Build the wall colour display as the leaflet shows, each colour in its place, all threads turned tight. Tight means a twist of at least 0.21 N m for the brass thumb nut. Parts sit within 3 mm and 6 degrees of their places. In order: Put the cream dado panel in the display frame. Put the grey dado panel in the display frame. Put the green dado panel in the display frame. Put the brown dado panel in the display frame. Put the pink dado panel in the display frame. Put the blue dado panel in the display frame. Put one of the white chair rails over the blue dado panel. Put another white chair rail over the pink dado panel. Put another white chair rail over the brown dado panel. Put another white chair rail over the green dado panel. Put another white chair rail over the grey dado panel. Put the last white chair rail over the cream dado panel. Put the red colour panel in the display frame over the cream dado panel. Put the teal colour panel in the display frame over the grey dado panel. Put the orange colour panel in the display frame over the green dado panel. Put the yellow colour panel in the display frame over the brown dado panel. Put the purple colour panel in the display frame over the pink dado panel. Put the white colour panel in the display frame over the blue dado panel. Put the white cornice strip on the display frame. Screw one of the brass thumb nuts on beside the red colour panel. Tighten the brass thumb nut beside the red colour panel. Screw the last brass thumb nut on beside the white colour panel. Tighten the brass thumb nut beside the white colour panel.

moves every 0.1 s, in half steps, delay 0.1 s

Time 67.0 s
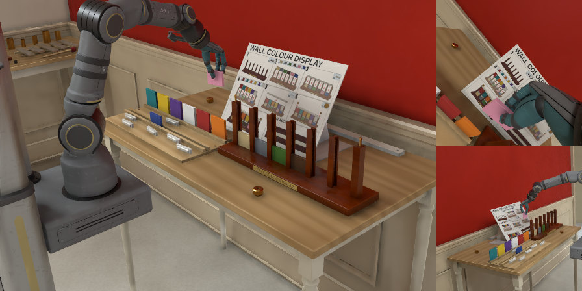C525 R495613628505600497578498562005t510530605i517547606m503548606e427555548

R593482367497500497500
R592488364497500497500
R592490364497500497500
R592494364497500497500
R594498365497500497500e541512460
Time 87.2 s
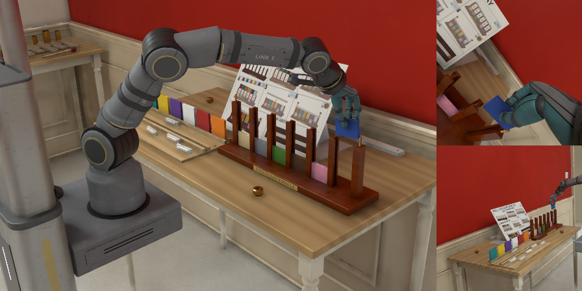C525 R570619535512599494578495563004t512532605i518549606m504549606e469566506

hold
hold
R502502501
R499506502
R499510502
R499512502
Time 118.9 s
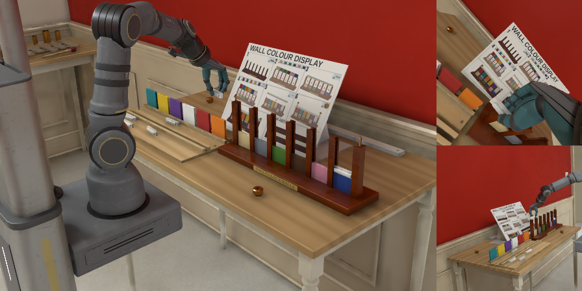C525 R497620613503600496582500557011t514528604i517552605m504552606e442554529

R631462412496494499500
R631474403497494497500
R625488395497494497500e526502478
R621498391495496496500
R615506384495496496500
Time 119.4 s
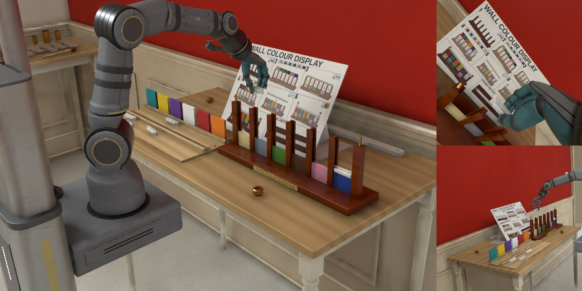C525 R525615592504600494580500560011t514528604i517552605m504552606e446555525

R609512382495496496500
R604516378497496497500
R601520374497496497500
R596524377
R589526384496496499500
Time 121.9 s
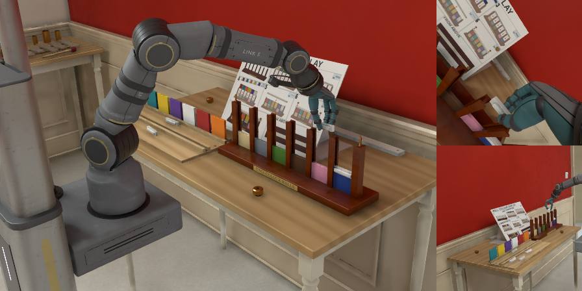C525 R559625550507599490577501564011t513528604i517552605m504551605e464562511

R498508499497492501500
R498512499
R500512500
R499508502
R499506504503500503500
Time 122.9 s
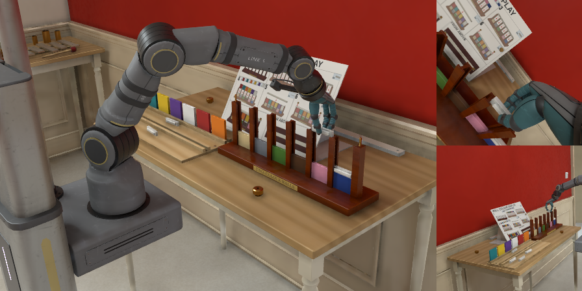C525 R558629550502600495574502567011t513528604i517552605m504552605e467564509

R500502500
hold
R500500500
hold
R500502500
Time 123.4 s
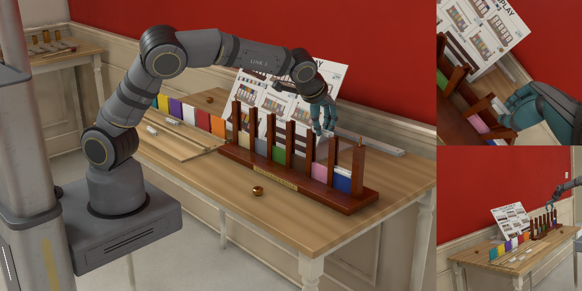C525 R558629550500600497574502567011t513528604i517552605m504552605e468565508

R500512500
R502526501
R502546501
R502562501
R502578501
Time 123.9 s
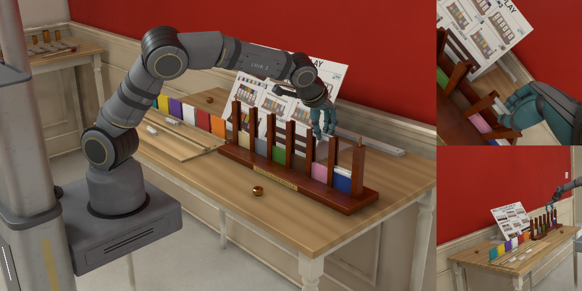C525 R558633550500600497574502567011t513528604i517552605m504552605e469566507

R502578501
R500568500
R500548500
R500532500
R500518500
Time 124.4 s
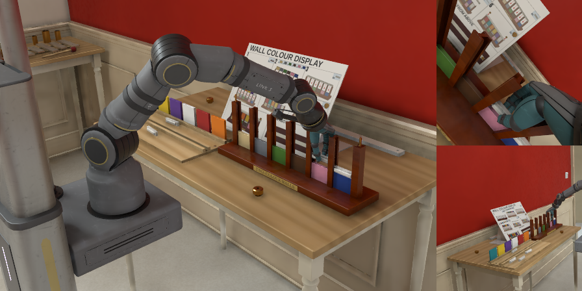C525 R558648550500600497574502567011t513528604i517552605m504551605e474570506

hold
R500502500
hold
hold
Rt500512496i500493498m500495498
R500500500t500501500i500499500m500499500
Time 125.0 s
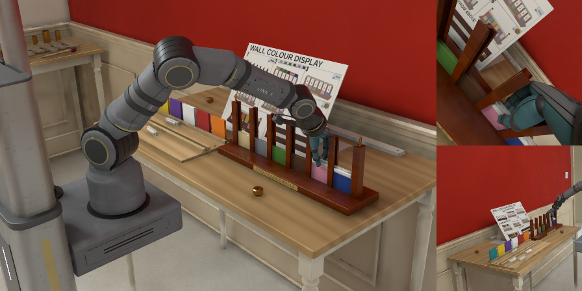C525 R558651550500600497574502567012t513527605i517552605m504551605e475571506

Rt500499500i500501500m500501500
R500496500t500499500i500502500m500502500
R500484500t500499500i500502500m500502500
R502468501t500498500i500503500m500503500
R502438501t500491500i500508500m500507500
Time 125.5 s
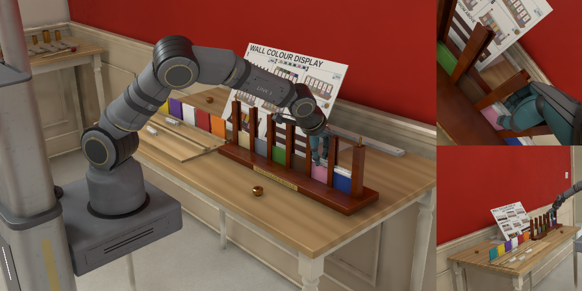C525 R558649550500600497574502567016t513525605i517555605m503554606e474570506

R502410501t500487499i500513500m500512499
R499396502t500487499i500513500m500513499
R495398507i500507500m500509500
R479414522500502500500
R462428543t500498500
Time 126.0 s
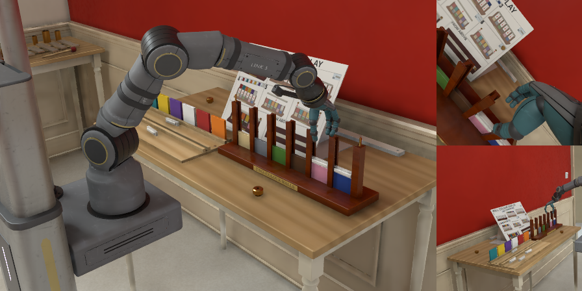C525 R558629551500600497575502567045t513511604i517568605m503568605e467564509

R434440575
R415448602499502502500
R401458620501504503500
R396466629
R393474630502504501500
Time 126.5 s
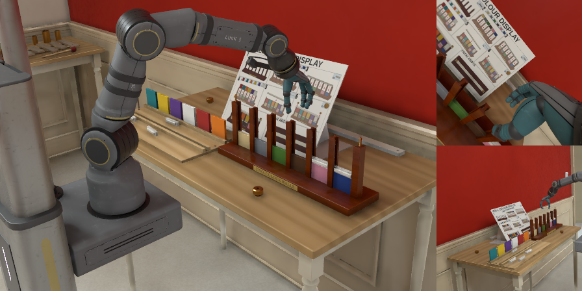C525 R540618572500600497576502565046t513510604i517568605m503569606e453556519

R390480631500506500500
R388488630
R387496628502506501500
R384504624502506501500
R381510621502506501500
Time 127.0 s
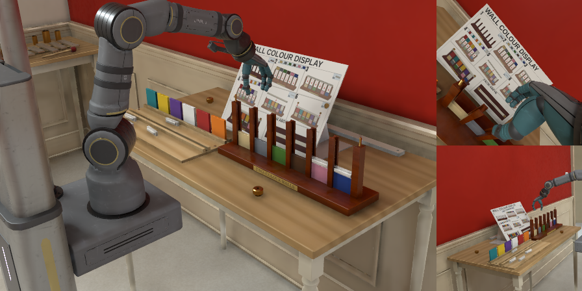C525 R515615600500600498579501562046t513510604i517568605m503569606e444554526

R377518615502506501500
R373526609502506501500e521510530
R371534604502506501500
R369540599502506501500
R366548593502506501500
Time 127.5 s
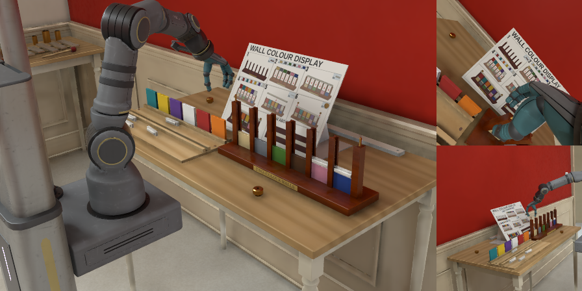C525 R490620622500600498581501559046t513510604i517568605m503569606e447556531

R365556586502506501500
R364564578
R364572571503504499500
R365582563503504499500
R370588556502504501500e489554594
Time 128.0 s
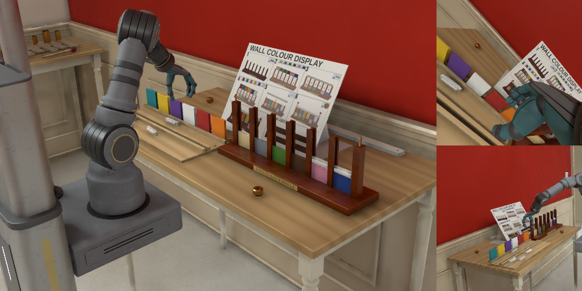C525 R460634640500600499583501555046t513510604i517568605m503569606e450562547

R388590544502504501500e484556584
R410586531
R441572518
R468552509
R488528502502500501500
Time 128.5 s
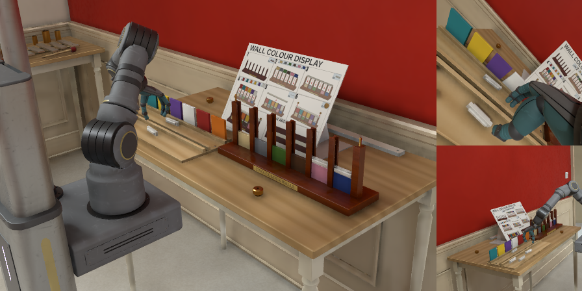C525 R439653648500600499585500553046t513510604i517568605m503569606e446574566

R498512499
hold
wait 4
R503498499
R503498497
hold
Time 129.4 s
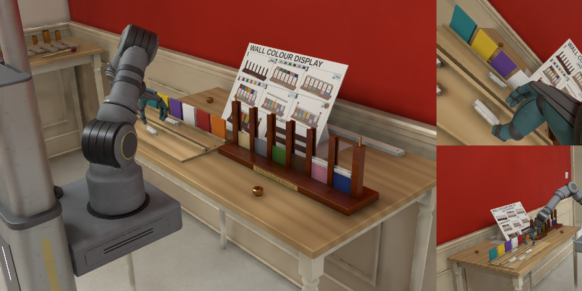C525 R439655649500600500585500553046t513510604i517568605m503569606e446575566

hold
hold
R497500501t500504500i500497500m500497499
R494504504t500506500i500495500m500495499
R487512510m500495500
R484520513t500504500i500495500m500496500
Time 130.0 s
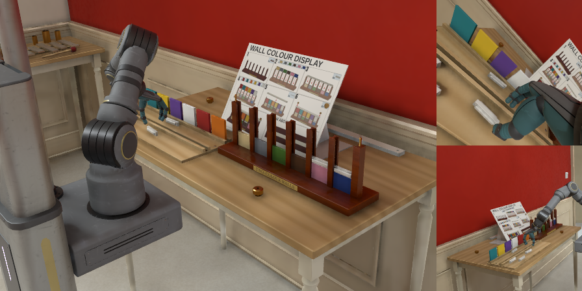C525 R438655649500600500585500553039t513513604i517565605m503565605e446576567

R481528514t500500501i501500500m500501500
R485532511500498500500t500506500i500496500m500499500
R491528507t500501500i500498500m500498500
R495520502t500505499i500497500m500498500
R493512497t501513497i500491498m500495499
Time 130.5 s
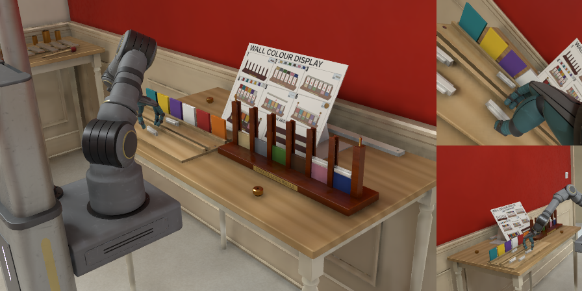C525 R435661651500600500584500554031t513518605i517561605m503563605e444579571

R488506491t500502500i500499500m500499500
R487502489t500497501i500502501
R487500489i500505501
R488500491i500503501
R490500492i500502500
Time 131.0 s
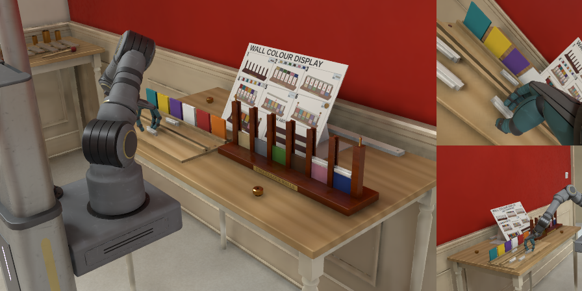C525 R432662650500600500584500554028t513520604i518560606m503561605e443579571

R502498501
R514496508
R518496509
Ri500499500
hold
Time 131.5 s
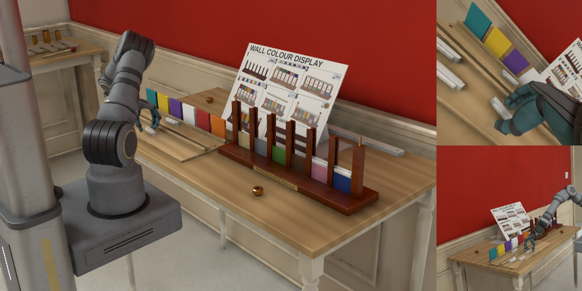C525 R433662651500600500584500554031t513518605i518562606m503561605e443579571

hold
R504502500500502500500t500502500i500497500m500498500
R508504501500506500500t500505499i500497499m500499500
R510508502502510501500t501512497i500493498m500497499
R508512501502512501500t500502499i500498499m500500501
R506514500502510501500t500497501i500501501m500499501
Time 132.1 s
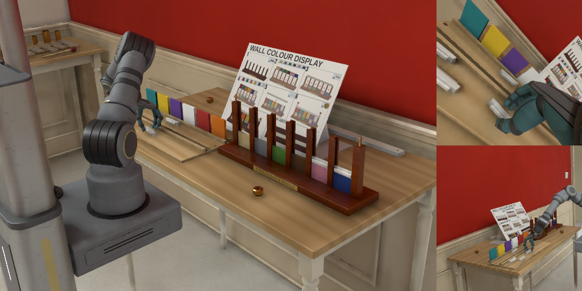C525 R434663651500600500586500551020t513525603i518556604m503559605e443581572

R504514500500506500500
Rm500499500
R503504499t500499500
hold
hold
